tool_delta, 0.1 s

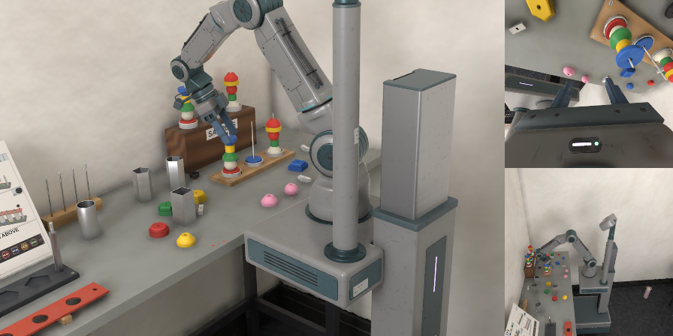R -94 623 1735, 47 88 -9, 22 -1 98, 63. Base. Camera 789, -2 39 92, 100 5 0

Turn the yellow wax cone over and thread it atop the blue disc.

R510446502497495493500
